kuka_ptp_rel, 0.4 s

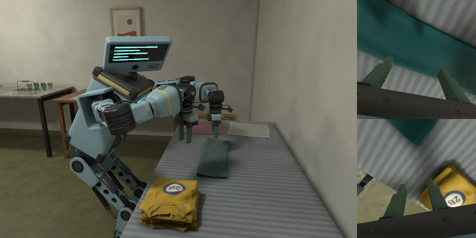R joints 131 59 -87 113 100 -100 4, 463 -292 981, 0 -1 -100, 78 -62 0, 38. L joints 127 10 -100 70 -81 84 -112, 586 30 897, 1 0 -100, 15 -99 0, 84. Torso joints 364. Base. Camera 609 -1327 1388, -16 94 -29, 99 16 -1

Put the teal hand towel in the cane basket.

R: PTP_REL {A1 -0.15, A2 1.19, A3 0.66, A4 1.90, A5 0.35, A6 -0.25, A7 -7.41}
R: GRIP(34.9)
L: PTP_REL {A1 -3.08, A2 -7.80, A3 -1.43, A4 -8.36, A5 -0.51, A6 -2.23, A7 -5.31}
SET_torso({t1 0.9})
